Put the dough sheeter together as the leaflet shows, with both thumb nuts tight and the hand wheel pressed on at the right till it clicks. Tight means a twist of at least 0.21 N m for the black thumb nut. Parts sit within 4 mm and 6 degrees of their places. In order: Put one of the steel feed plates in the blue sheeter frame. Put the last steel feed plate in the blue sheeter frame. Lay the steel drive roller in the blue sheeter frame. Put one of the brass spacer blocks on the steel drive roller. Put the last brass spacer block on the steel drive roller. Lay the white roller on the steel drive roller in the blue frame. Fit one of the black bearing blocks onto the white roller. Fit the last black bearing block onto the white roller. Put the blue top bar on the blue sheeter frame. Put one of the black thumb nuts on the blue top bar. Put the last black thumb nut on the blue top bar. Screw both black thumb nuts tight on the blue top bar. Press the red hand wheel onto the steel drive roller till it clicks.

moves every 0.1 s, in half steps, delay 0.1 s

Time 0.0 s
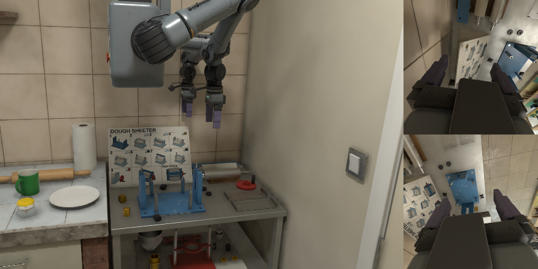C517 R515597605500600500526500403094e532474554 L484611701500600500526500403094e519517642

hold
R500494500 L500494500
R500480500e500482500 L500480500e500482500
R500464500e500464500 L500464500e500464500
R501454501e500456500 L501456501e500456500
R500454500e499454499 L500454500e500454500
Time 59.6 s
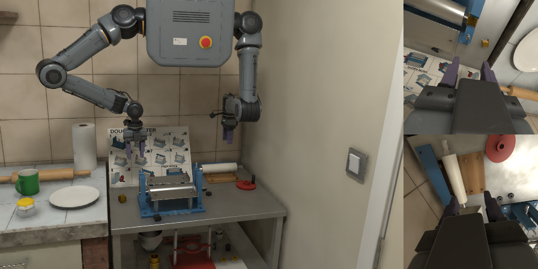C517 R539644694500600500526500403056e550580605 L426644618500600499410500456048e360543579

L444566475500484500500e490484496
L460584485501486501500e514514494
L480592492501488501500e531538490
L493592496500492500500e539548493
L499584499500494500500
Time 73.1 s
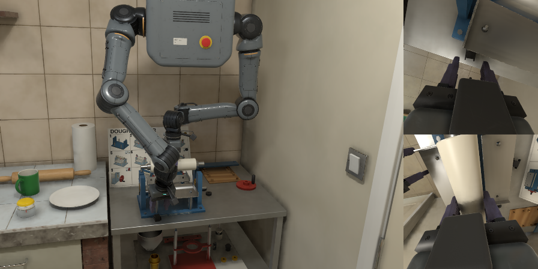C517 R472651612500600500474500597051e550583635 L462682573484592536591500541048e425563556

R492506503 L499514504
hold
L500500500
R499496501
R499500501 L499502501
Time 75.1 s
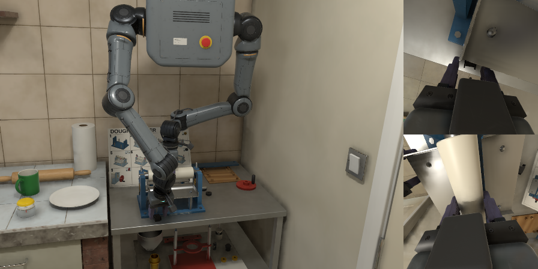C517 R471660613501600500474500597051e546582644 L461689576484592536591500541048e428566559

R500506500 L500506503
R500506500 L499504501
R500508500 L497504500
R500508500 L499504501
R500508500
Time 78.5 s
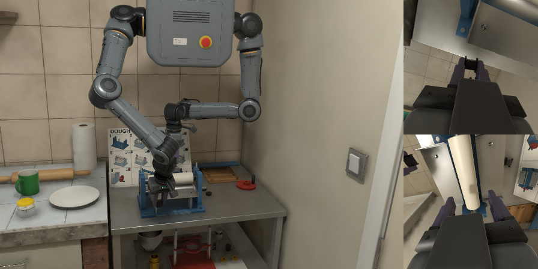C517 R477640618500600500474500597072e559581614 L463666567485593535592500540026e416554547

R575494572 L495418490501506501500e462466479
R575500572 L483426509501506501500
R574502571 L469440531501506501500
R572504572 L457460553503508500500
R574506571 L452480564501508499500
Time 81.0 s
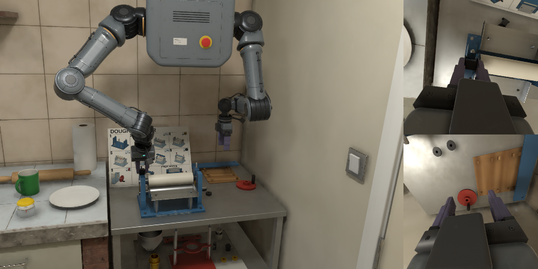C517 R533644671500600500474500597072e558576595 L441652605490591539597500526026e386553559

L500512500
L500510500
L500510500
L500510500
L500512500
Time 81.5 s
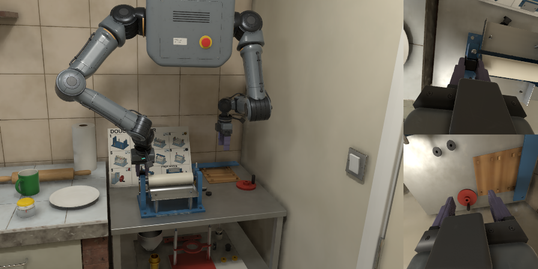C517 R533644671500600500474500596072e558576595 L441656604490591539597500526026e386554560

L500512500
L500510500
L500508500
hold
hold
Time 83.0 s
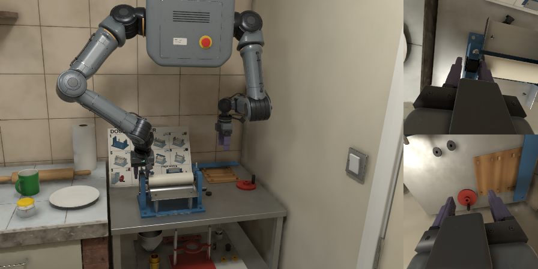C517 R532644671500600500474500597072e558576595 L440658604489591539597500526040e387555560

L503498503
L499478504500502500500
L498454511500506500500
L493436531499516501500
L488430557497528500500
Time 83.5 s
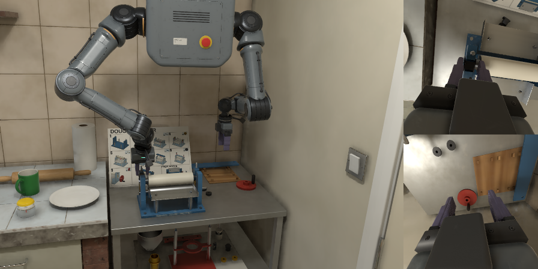C517 R533644671500600500474500596072e558576595 L440651606491592539597500522031e382552560

L493438575497542500500
L503452585497556500500
L513468586494564500500
L519482583494566500500
L521492571494562500500
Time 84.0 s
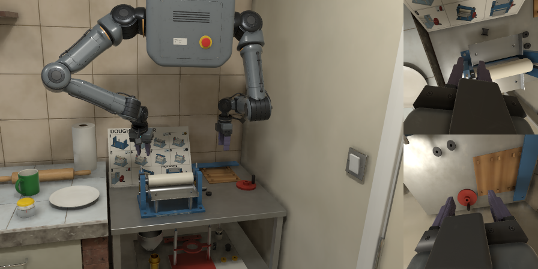C517 R533644671500600500474500596072e559576595 L441637628509593535597500474031e366549576

L522498561496558502500e455498587
L521504557496556502500
L519512556496556502500
L519520550494558503500
R501500499 L522536547494562503500
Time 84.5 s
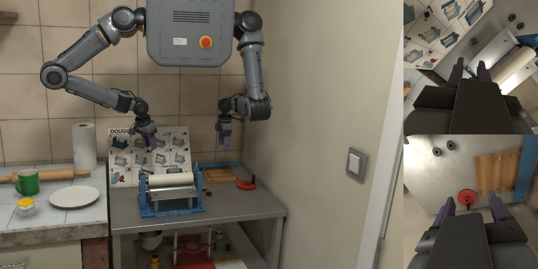C517 R533644671501600500474500596072e559576595 L447638644523595523569501427031e360552596

L523556543496564504500
L524582533496560504500
L523600519496554504500
L521606506496544504500
L520604496497536503500
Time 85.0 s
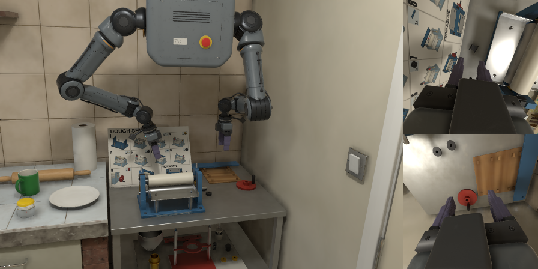C517 R533643671501600500474500597072e559576595 L453659653527596506520500402031e373566612

L517596494500530503500
L512584492500526503500
L510566495501520501500
L507548498501514501500
L501524499
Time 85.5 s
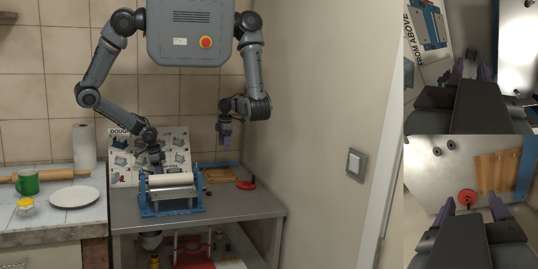C517 R533643671501600500474500597072e559576595 L457682652525597499495500400031e385573618

L500506500500502500500
hold
hold
L504512498500500500517
L507524498
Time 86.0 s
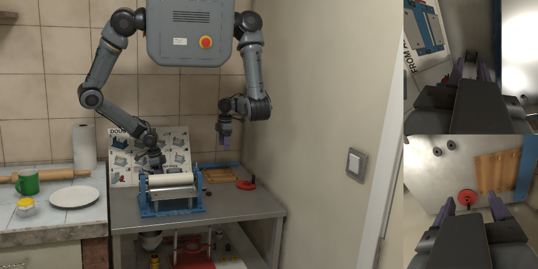C517 R533644671500600500474500597072e558576595 L457684652525597498493500400031e386574619

L508526500
L507524501
L506522500
L506516500
L501508501
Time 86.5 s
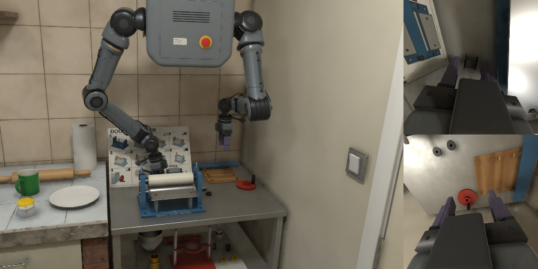C517 R533644671501600500474500597072e558576595 L459691651525597498492500400048e391576620

hold
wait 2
L500500500500500500460
L500500500500500500460
L500500500500500500460
hold
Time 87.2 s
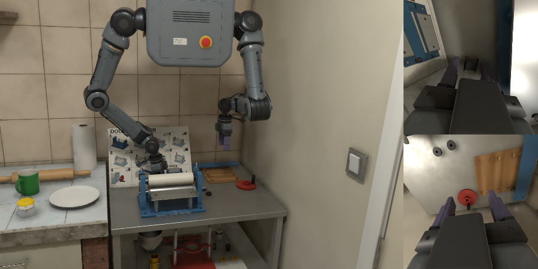C517 R533644671500600500474500597072e558576595 L459691652525597498492500400040e391576620

L500500500500500500460
hold
hold
hold
R499500510 L497486500
R495500526 L492462500
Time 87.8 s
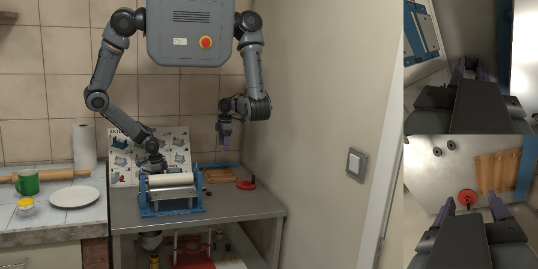C517 R533644671501600500474500597072e557576596 L459690652525597498492500400026e390575620

R492500541e458512521 L489438500500504500500
R491500551 L493418499500512500500
R492502556 L499406499500516500500e456474509
R491504563 L501400501500518500500
R491510565 L501396499499520501500
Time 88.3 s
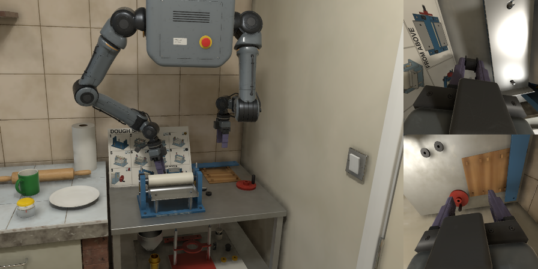C517 R531644685500600500474500597072e548581606 L457667652524597496482501402026e378569620

R491520565 L503396497497520500500
R493530564 L511396494499522499500
R491536560 L522400485497528500500
R492542556 L540414472499538501500e527504563
R495546553 L561432458499544501500e545504593
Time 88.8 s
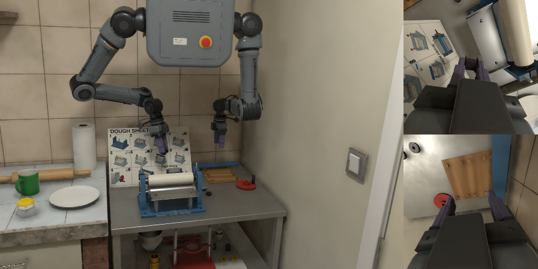C517 R528653702501600500474500596072e557583626 L462640648523597490458501409026e377567628

R495550550 L574454449499548501500e565504612
R492552547500500503500 L583476443499550501500e585502614
R492554544 L585492440499550501500e603498606
R493554546 L587500441499548501500e617492597
R496550543 L584510441497548500500e624484584
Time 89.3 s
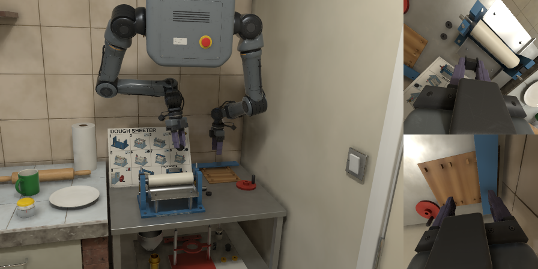C517 R527668716500600499474501596072e562580645 L485634632515597481422500437026e402567656

R496546540 L581522444499548499500e629478570
R493542534 L569538452500546500500e618476549
R493536529 L550554464500538500500e590490518
R495530526 L530556479499526499500e551504495
R495526520 L512550490499516499500
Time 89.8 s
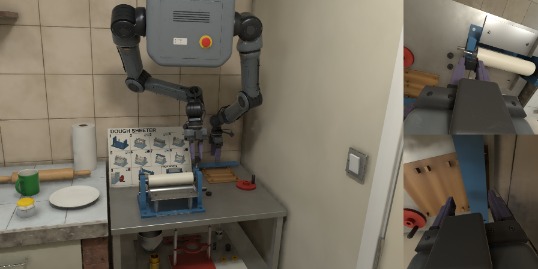C517 R526679725500600500474500596072e558577658 L501645621507597476405500470026e429563666

R495516514 L503534497501508499500
R499506507 L501516499
R501502501 L501504501500502500500
hold
hold
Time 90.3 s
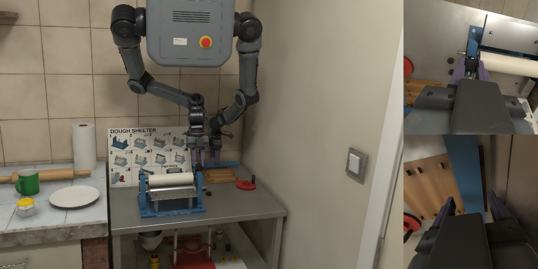C517 R525681727500600500474500596072e556576661 L501650621506597476403500474026e430564665

R500502500
R500508500 L500504500
R501510501 L500508500499498499500
R501510501 L499508499
R501512501 L500508500
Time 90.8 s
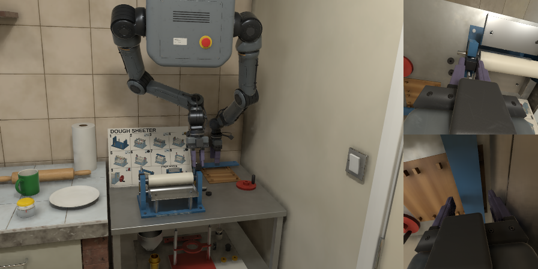C517 R526683727500600500474500597072e555576662 L501651621507597476404500473026e429565664

R500512500 L501508499
R500510500 L501508499
R500510500 L501506499
R501512501 L500506500
R500512500 L500508500
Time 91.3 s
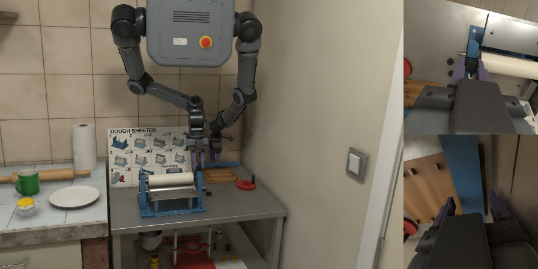C517 R526686727499600500474500596072e553575665 L501653621507597475404500474026e430565664

R500510500 L500512500
R500496500 L500500500
hold
hold
hold
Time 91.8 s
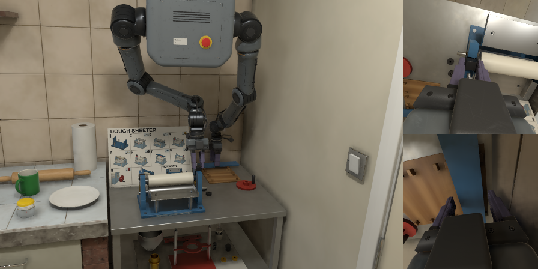C517 R526687727500600500474500596072e553575665 L501653621507597476404500474026e430565664

hold
hold
L499486499
L499476499
L500482503
hold
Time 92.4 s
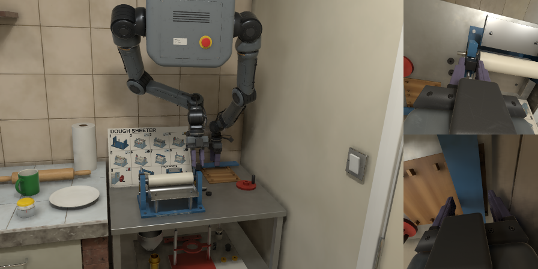C517 R526687727500600500474500596072e553575665 L501649621507597476404500473026e429564665

hold
hold
L500502497499502501500
L500506497
L500508497
L500510500
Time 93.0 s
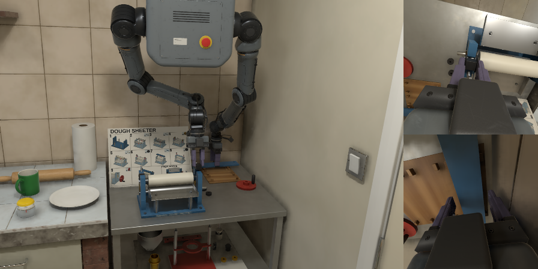C517 R526687727500600500474500596072e553575665 L501650620506597475403500474026e430565664

L500510500
L500510500
L500510500
L500510500
L500510500
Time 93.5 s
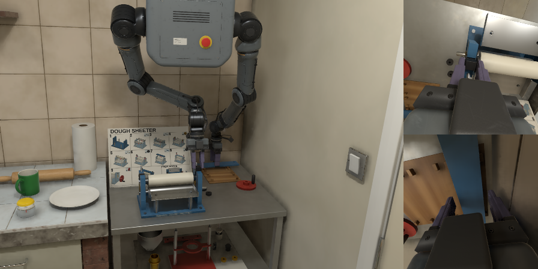C517 R526687727500600500474500596072e553575665 L501653621506597475403499474026e430565663

L500510500
L500510500
L500510500
L500510500
L500510500
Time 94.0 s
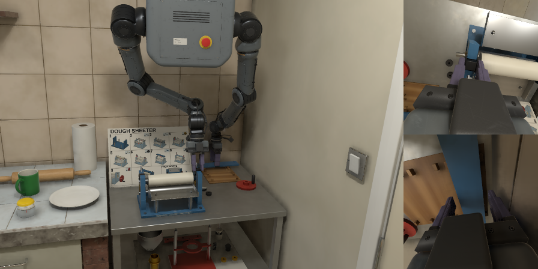C517 R526687727500600500474500596072e553575665 L501656621506597475403499474026e430566663

L500508500
L500508500
L500508500
hold
hold
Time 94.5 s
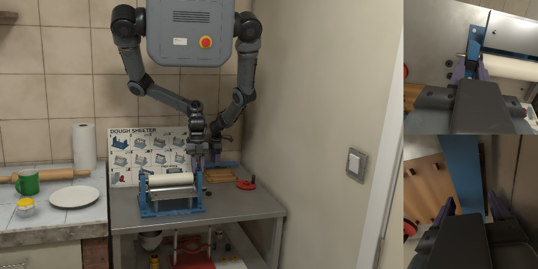C517 R526687727500600500474500596072e553575665 L501658621506597475403500474026e430566662

L500500500
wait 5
R500512500 L499500499
R500524500
R499522501
R500516500
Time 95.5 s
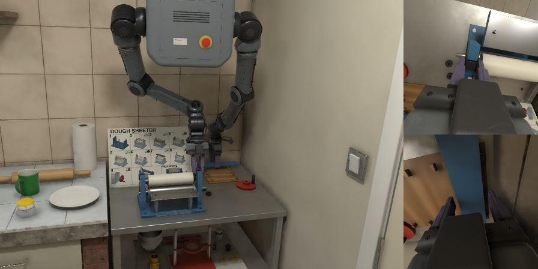C517 R526690727500600500474500596072e549573668 L501658621506597475403500474026e430566662

R500510500
hold
R499500499
hold
hold
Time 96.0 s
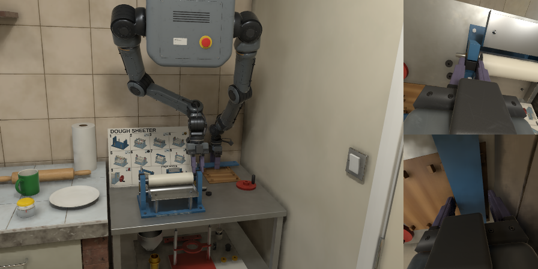C517 R526692727500600500474500596072e548573669 L501658621506597475403500474026e430566662

R500500500500500500460 L499500499500500500514
R500500500500500500460 L499500499500500500505
R500500500500500500460
hold
hold
R499500499500500500460
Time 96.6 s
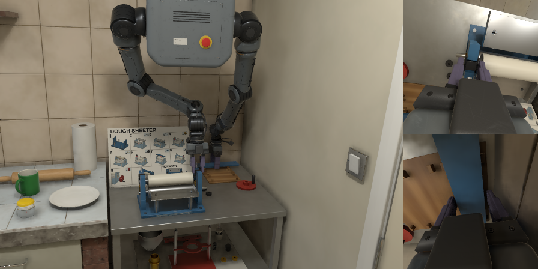C517 R526692727500600500474500596056e548573669 L501658620507597475403500474031e430566662

R499500499500500500490
R499500499500500500490
R499496499500500500490 L500498500
R500476497 L499480501
R501448496 L499460501
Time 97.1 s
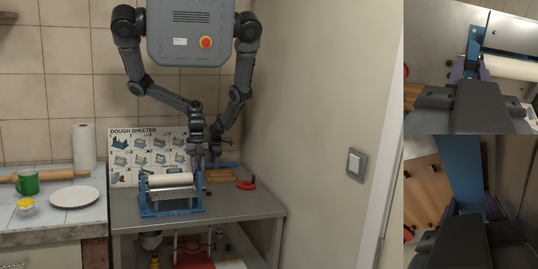C517 R526690727500600500474500596056e551574667 L501656620507597475403500474031e430566662

R508426480 L496446502
R511416461 L489440500
R514412450 L475444501
R514408450 L458454505e472474531
R512408449 L439468507e459464538
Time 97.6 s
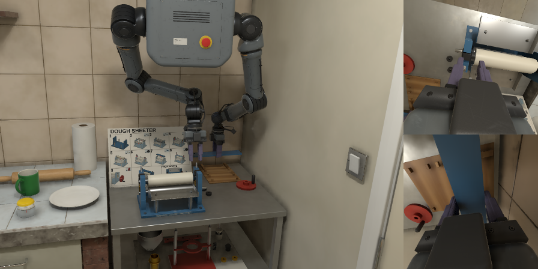C517 R528666716500600501474499596056e564580645 L495641621507597475403500474031e425561668

R509410446 L425480507e439470528
R500418435 L417490508e424478512
R491430424e408512399 L417496508
R482446413e414500390 L418500506
R474462405e444490399 L418502506e409486481
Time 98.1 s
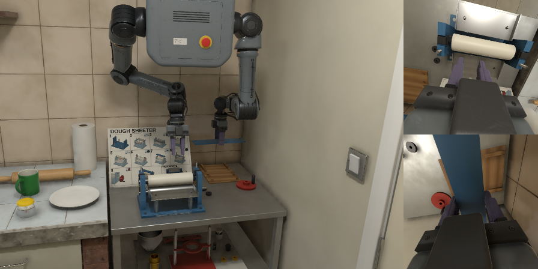C517 R529647700500600501474499596056e551583625 L476638623507597475403500474031e409555672

R464476404e489486414 L418502509e407484474
R455488404e531484428 L418502509e410476474
R452496404e560486444 L418504509
R451500403e576486464 L420504507
R449500404499500501500e590484488 L418504509
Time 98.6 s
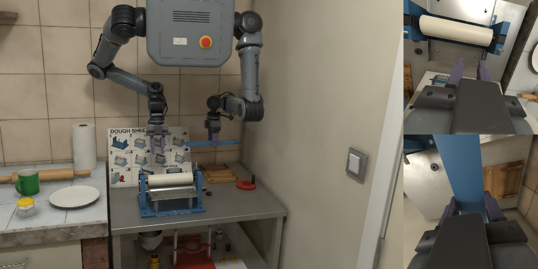C517 R516642671500600501474499597056e558578601 L451639626506597475403500474031e379547664

R449502404e594484510 L418504509
R449502402e585486532 L418506509
R449502402e570492551 L418506509
R449500402e549496562 L418506509
R451502403e527504565 L418508509
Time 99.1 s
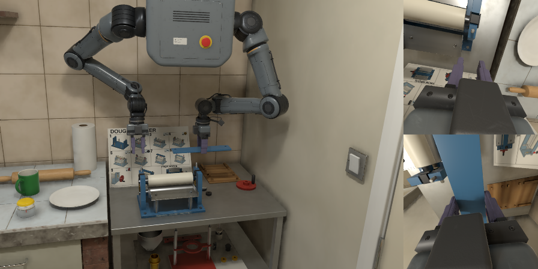C517 R503642644500600501474499597056e580575612 L429640628507597475403500474031e359535651

R445504406 L417508508
R440506412 L418506509e456464438
R426508421 L422506507
R421514432 L427506506
R419514449 L435506505
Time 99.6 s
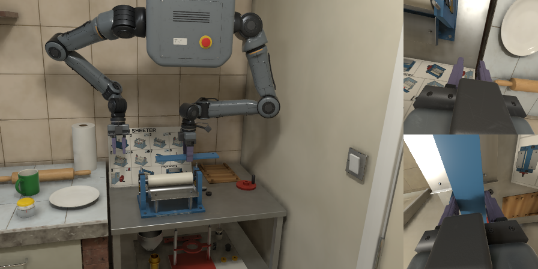C517 R485644622500600500474500597056e570580627 L407642630507597475403500474031e348524636

R424514465 L444506508
R438512478 L455504505e489490465
R454508488 L463502504e492494471
R476504494 L480502501e497496486
Le500500494
